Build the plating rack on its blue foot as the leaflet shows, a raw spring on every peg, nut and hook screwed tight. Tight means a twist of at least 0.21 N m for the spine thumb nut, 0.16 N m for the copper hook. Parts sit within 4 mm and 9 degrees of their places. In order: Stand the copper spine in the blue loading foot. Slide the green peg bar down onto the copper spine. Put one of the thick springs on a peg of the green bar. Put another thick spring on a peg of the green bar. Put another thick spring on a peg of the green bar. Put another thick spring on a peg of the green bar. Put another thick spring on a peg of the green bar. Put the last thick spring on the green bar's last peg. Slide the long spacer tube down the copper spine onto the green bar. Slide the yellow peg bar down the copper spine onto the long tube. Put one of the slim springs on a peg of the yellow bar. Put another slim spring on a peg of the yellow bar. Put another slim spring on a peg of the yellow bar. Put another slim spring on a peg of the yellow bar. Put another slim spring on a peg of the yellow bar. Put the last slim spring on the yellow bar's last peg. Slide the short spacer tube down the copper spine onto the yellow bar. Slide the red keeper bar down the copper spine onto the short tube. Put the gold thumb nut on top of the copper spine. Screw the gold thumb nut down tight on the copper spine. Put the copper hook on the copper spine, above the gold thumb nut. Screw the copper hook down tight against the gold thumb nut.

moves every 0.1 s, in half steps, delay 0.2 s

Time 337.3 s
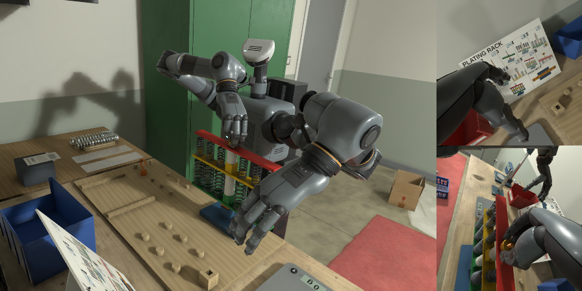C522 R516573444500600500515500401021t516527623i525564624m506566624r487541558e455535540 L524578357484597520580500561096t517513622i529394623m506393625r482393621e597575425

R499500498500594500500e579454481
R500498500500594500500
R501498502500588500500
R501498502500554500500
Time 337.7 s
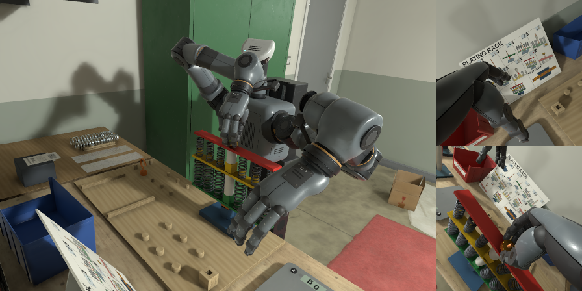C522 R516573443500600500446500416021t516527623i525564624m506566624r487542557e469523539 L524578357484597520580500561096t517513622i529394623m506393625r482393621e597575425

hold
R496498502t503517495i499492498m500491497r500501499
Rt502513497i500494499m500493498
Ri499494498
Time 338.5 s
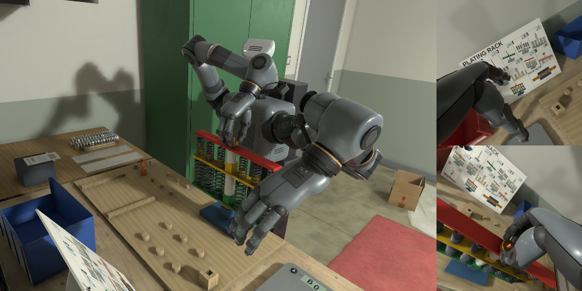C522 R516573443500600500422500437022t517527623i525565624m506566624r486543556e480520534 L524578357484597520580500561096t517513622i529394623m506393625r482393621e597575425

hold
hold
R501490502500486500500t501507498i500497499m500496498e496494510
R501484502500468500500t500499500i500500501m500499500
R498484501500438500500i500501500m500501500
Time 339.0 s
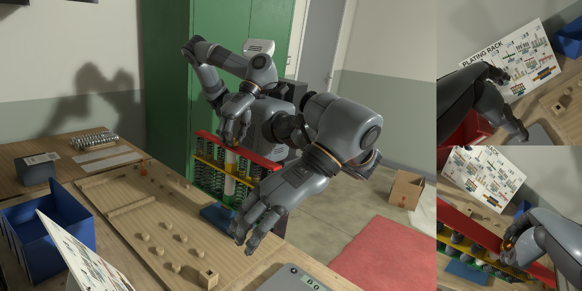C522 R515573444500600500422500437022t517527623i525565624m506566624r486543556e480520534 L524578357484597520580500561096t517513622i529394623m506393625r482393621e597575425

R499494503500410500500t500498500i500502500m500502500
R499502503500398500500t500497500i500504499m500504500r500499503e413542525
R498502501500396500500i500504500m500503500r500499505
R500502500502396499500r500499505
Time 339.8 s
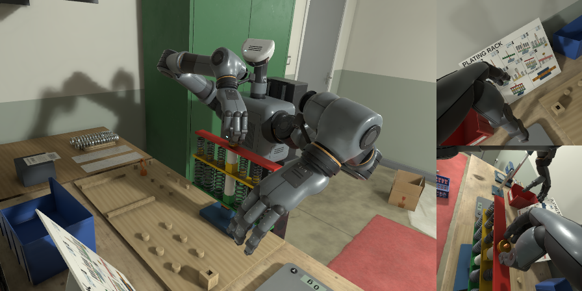C522 R516571444499600500534501406029t517524623i526569624m506569624r487541562e454537539 L524578357484597520580500561096t517513622i529394623m506393625r482393621e597575425

R503500501502394499500
R503502501502394499500e558536429 L502500499
R503502501502402499500
R505502502504438498500
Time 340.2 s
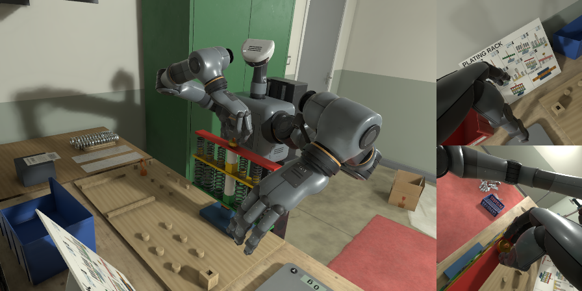C522 R515571444498600500586501449029t517524623i526569624m506570624r487540566e456551527 L524578357484597520580500561096t517513622i529394623m506393625r482393621e597575425

hold
hold
R500500504500500500500
R499500503
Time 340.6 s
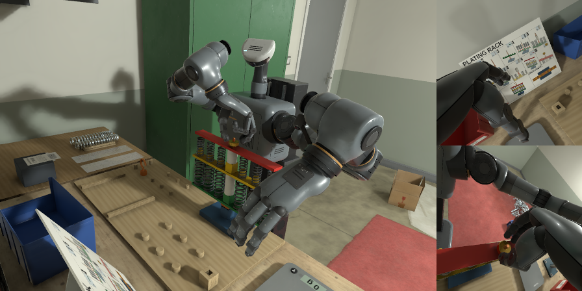C522 R516571444499600501600501503029t517524623i526569624m506570624r487540567e466553518 L524578357484597520580500561096t517513622i529394623m506393625r482393621e597574425

Rt500502500i500498500m500498500
R504508498500502500500t500504500i500496500m500496500
R504514500500504500500
R501510502t500499500i500496500m500496500
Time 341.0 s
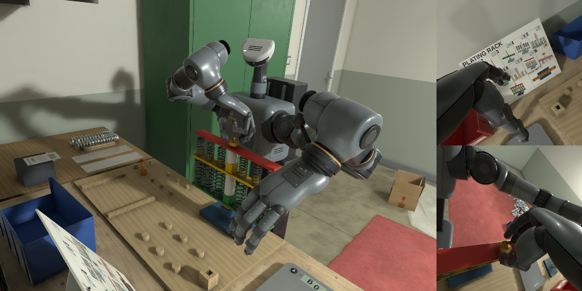C522 R516571444499600501600501503029t517524623i526569624m506569624r487540567e466553518 L524578357484597520580500561096t517513622i529394623m506393625r482393621e597574425

R498504501497500499500t500502500i500499500m500499500
R500502500497500499500t501511498i500496499m500496499r500500498
R500502500499508498500t502521494i499493498m500493497r500500497
R500502500500540500500t502522493i499491497m500491496e466492527
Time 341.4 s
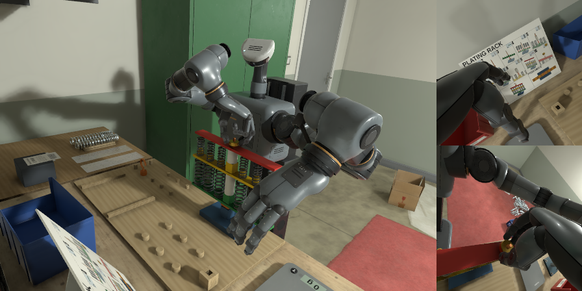C522 R516573444499600500600501502025t517524623i525565625m506566624r487540567e465555519 L524578357484597520580500561096t517513622i529394623m506393625r482393621e597574425

R500500500500572500500t502522494i499489497m500489496r500500497
R500500500500586500500t502520494r500500497
R500500500499592498500e458458560
R502500499499594498500r500500497
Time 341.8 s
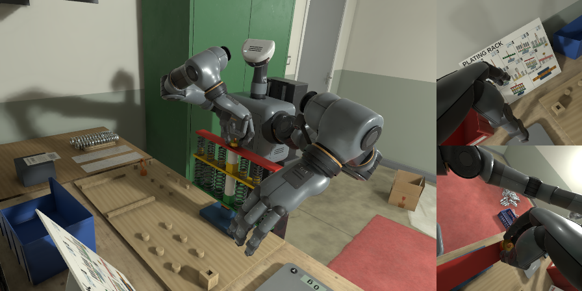C522 R516573444499600500596501473021t516528623i525565624m506566624r487541563e458553525 L524578357484597520580500561096t517513622i529394623m506393625r482393621e597575425

R502502499500592500500
R502502499500592500500e515426543
R499500498500594500500t504521494r500501498
R499500498500594500500
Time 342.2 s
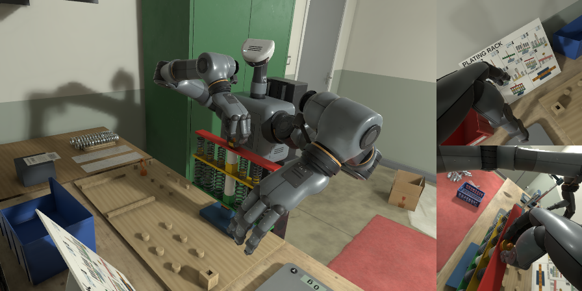C522 R516573444499600500556500417021t515528623i525565624m506566624r487541560e452542537 L524578357484597520580500561096t517513622i529394623m506393625r482393621e597575425

R499500498498594501500
R500500500498594501500t504521493r500501498e571442493
R500500500500594500500
R500500500500594500500
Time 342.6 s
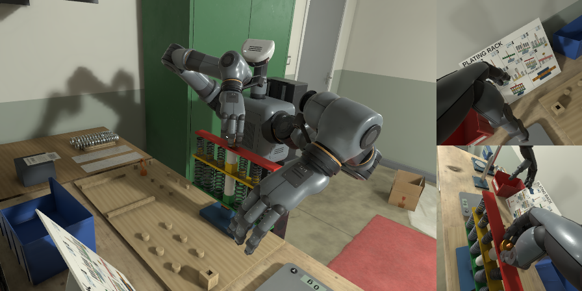C522 R516573444500600500489500401021t516528623i525565624m506566624r487542558e461527541 L524578357484597520580500561096t517513622i529394623m506393625r482393621e597575425

R500500500501588502500e586476467
R500500500501554502500
R500500500501520502500
hold
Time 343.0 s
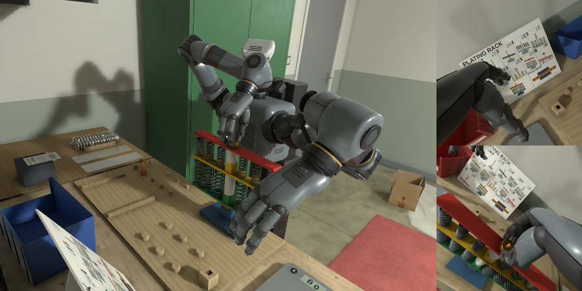C522 R515573443500600499427500431021t516528623i525565624m506566624r486542556e479519536 L524578357484597520580500561096t517513622i529394623m506393625r482393621e597575425

hold
hold
hold
R501492502500484500500t502511497i500495498m500495498
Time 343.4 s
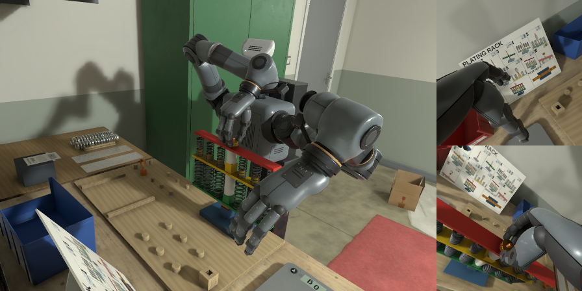C522 R515573443499600499422499438021t516528623i525565624m506566624r486542556e481519535 L524578357484597520580500561096t517513622i529394623m506393625r482393621e597575425

R501486502500466500500t500499500i500499500m500499500
R498486501499438498500i500501500m500501500
R498490501499410498500t499499500i500501500m500502500e420526531
R499500503502398499500t500497500i500504500m500504500r500500501e414540527
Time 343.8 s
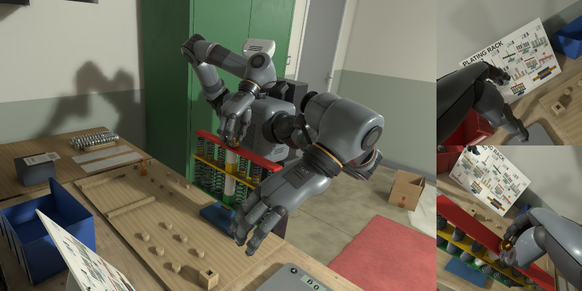C522 R516572443499600500430499429023t517527623i525566625m506566625r486542556e478519536 L524578357484597520580500561096t517513622i529394623m506393625r482393621e597575425

R501502502500396500500i500504500r500499505
R502502499499396498500m500502500r500498507
R502502499501396497500r500498507
R500500500501396497500r500499505e466578469
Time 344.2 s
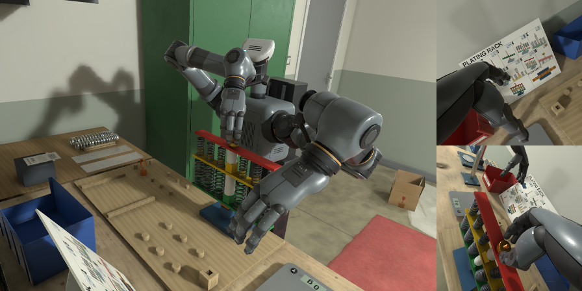C522 R516571444499600500485500401026t517525623i525568624m506568624r486542557e460528541 L524577357484597520580500561096t517513622i529394623m506393625r482393621e597574425

R500500500501396497500r500500503
R501500502501394497500t500499501r500500502
R503502501501394497500
R503502501500396500500r500500501e559534428
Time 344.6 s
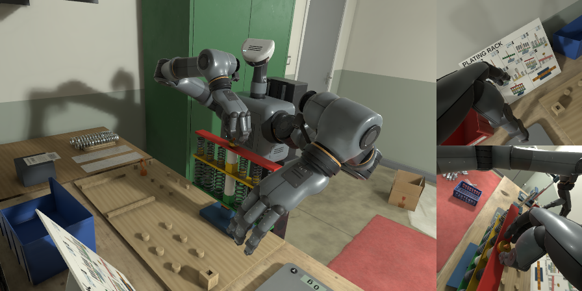C522 R516571444500600500567500426029t517524623i526570625m506570624r487540565e453544535 L524578357484597520580500561096t517513622i529394623m506393625r482393621e597574425

R503502501500402500500
R505504502502438499500
R503510503
hold
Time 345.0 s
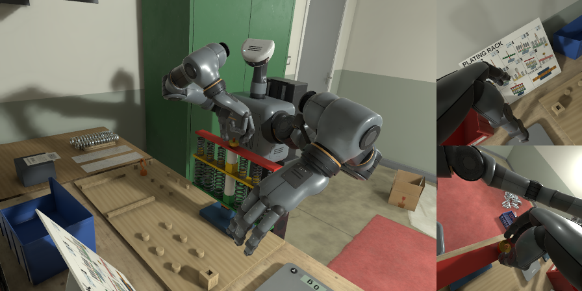C522 R515571444500600500600500494030t517523624i526570625m506570624r487540566e463553520 L524578357484597520580500561096t517513622i529394623m506393625r482393621e597575425

hold
hold
hold
hold
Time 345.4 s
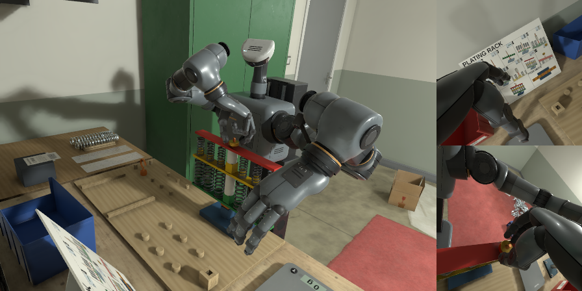C522 R516572444500600501600500503030t517523624i526570625m506570624r487540567e466554518 L524578357484597520580500561096t517513622i529394623m506393625r482393621e597575425

hold
hold
R501504502t500506500i500496500m500495500
R503508501500502500500
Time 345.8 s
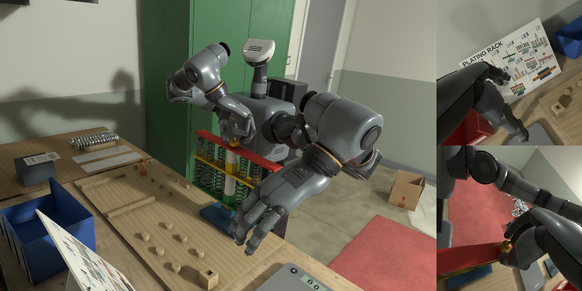C522 R516572444500600501600500503030t517523624i526570625m506570624r487540567e466554518 L524578357484597520580500561096t517513622i529394623m506393625r482393621e597575425

Rt500501500i500495500m500495500
R500502500497502499500i500495500m500501500
Rt501514497i500496499m500495498r500500499
R500500500500508500500t503528491i499492497m500490496r500500497
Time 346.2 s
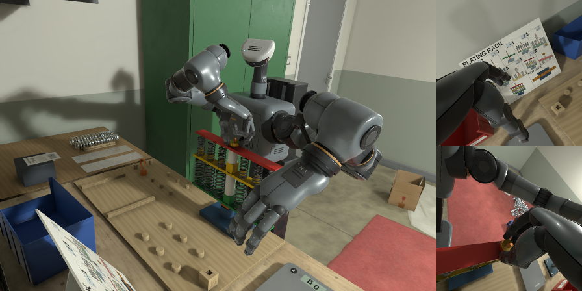C522 R516573444500600501600500502024t516526624i525566625m506566625r487540567e465555518 L524578357484597520580500561096t517513622i529394623m506393625r482393621e597575425

R500500500500540500500t503529491i499491497m500489496e466488527
R502500499500572500500t503523492r500500497
R501500502500586500500t503524492i499489497r500500497
R501500502500590500500t504527490i499487496m500487495r500500497
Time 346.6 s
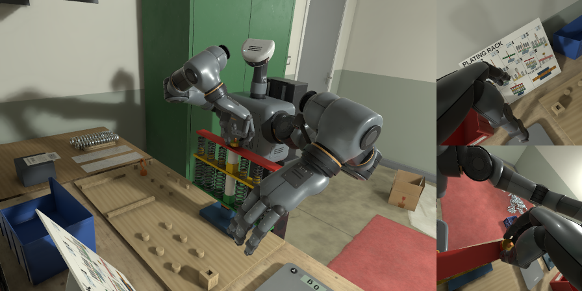C522 R516573444500600500599500488021t516529623i525566624m506566624r487540564e461554521 L524578357484597520580500561096t517513622i529394623m506393625r482393621e597575425

R500500500500592500500t504530488i499485495m500485493r500500497e475442560
R501500497500594500500t505531487m500484493r500500497
R502500499500594500500
R500500500500594500500r500501498
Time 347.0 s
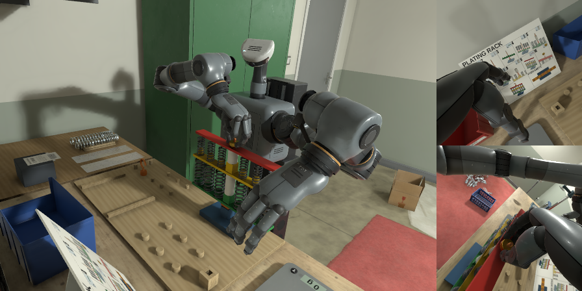C522 R516573444500600500570500428020t516529623i525566624m506566624r487540561e452546534 L524578357484597520580500561096t517513622i529394623m506393625r482393621e597575425

R500500500500592500500e549428519
R499498498498594501500
R499498498501594502500i499485495r500501499
R499498498501594502500
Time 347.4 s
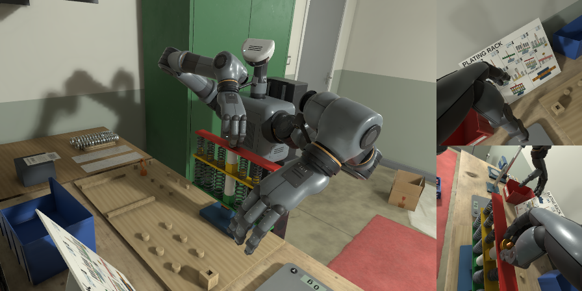C522 R516573444501600500506500400020t516529623i525566624m506566624r487541558e458530541 L524578357484597520580500561096t517513622i529394623m506393625r482393621e597575425

R499498498501594502500e588462473
R500498500500588500500
R501498502500556500500
R501498502501520502500
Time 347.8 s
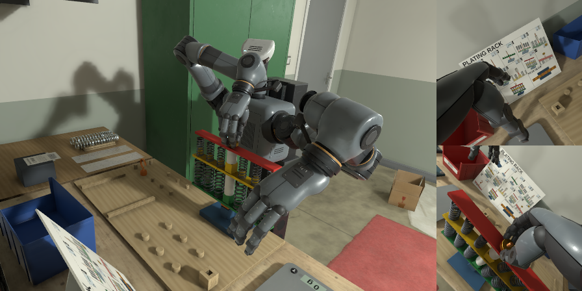C522 R516573443501600500440500420020t516529623i525566624m506566624r487542557e475520538 L524578357484597520580500561096t517513622i529394623m506393625r482393621e597574425

R496498502
hold
hold
Rt503524491i499488496m500488495r500501499
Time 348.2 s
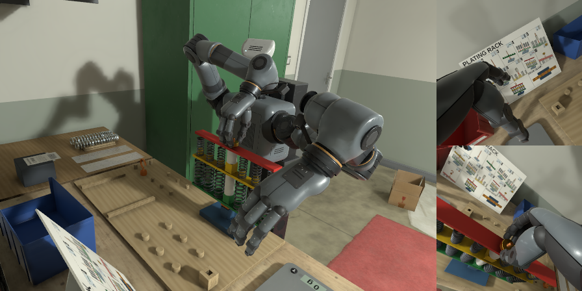C522 R516573443500600499422500438020t516529623i525566624m506566624r487542557e481519535 L524578357484597520580500561096t517513622i529394623m506393625r482393621e597574425

R500494500500492500500t501512497i500494499m500494498
R500486500500478500500t500501500i500499500m500499500r500499500
R501484502500452500500t500499500i500501500m500501500r500499501e460504523
R501488502499422498500i500501500m500502500e430516530
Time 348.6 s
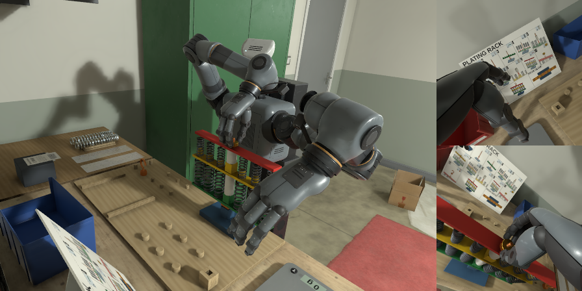C522 R516573443500600500423500436021t517528623i525566624m506566624r486543556e481519535 L524578357484597520580500561096t517513622i529394623m506393625r482393621e597574425

R499498503501404497500t500498500i500503500m500503500e412536527
R499502503502398499500t500495500i500504500m500504500r500499504
R498504501500396500500t500496500m500502500r500499505
R502502499499394498500r500499505e437572493
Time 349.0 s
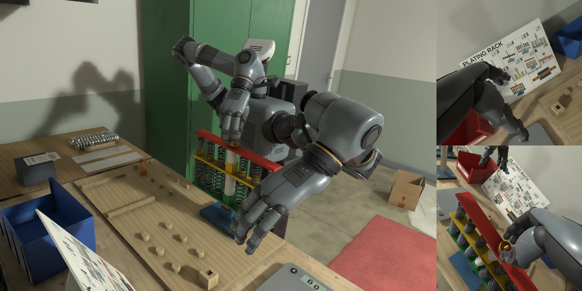C522 R516571444500600500466500406024t517527623i525567625m506568624r487542557e467523540 L524577357484597520580501561096t517513622i529394623m506393625r482393621e597574425

R502500499501396497500r500499506
R503500501501396497500
R501502502501396497500r500500503
R500502500502394499500e522562437
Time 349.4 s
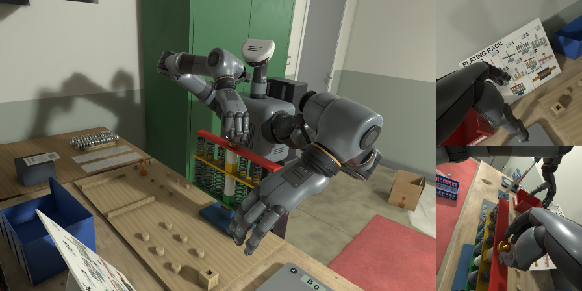C522 R516571444499600501543501410030t517524623i526570625m506570624r487540563e454538539 L524578357484597520580500561096t517513622i529394623m506393625r482393621e597575425

R502502499502394499500
R504502500502394499500
R505506502502418499500
R503508503502462499500
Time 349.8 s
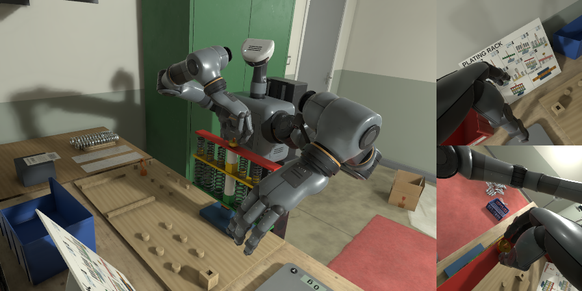C522 R515571444499600500594501467030t517524623i526570625m506570624r487540566e458551525 L524578357484597520580500561096t517513622i529394623m506393625r482393621e597574425

R502506504502490499500
hold
hold
hold
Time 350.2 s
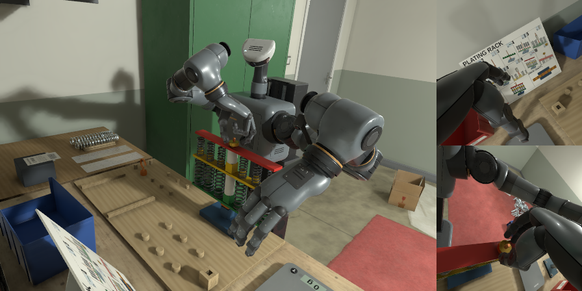C522 R516572444500600501600500503030t517524623i526570625m506570624r487540566e466554518 L524578357484597520580500561096t517513622i529394623m506393625r482393621e597574425

hold
hold
hold
R499502503
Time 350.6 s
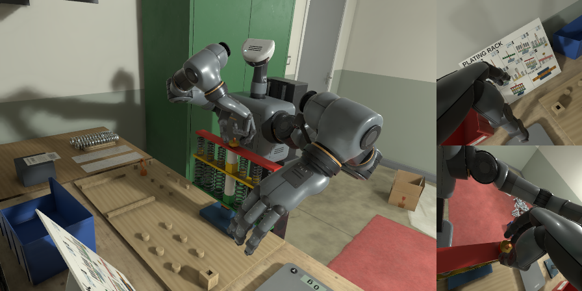C522 R516572444500600501600500503030t517523623i526570625m506570624r487540566e466554518 L524578357484597520580500561096t517513622i529394623m506393625r482393621e597574425

hold
hold
hold
R500502500500502500500t500503500i500498500m500498500
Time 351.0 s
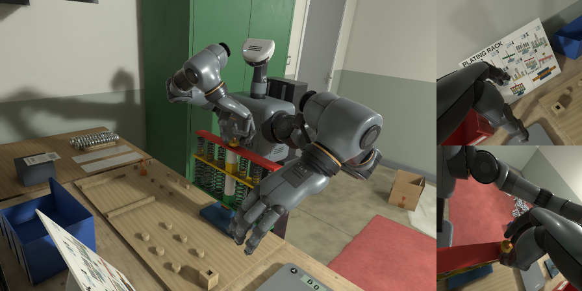C522 R516573444500600501600500503030t517523623i526570625m506570624r487540566e466554518 L524578357484597520580500561096t517513622i529394623m506393625r482393621e597574425

R501504502500504500500t500505500i500495500m500495500e494494507
R501504502498502501500t501500500e492496507
Rt500499500i500495500m500495500
R500500500497502499500t501506499i500498499m500498499
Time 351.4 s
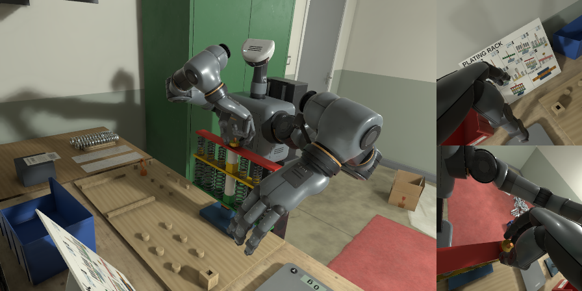C522 R516573444499600501600500502025t516525624i525567625m506567625r487540566e466554519 L524578357484597520580500561096t517513622i529394623m506393625r482393621e597575425

R500500500497506499500t501520495i500494498m500494497r500500498
R500500500500522500500t503532489i499489496m500489495r500500497
R500500500500540500500t504532488i499486496m500486494
R500498500500552500500t503524492i499489497m500487495r500500497
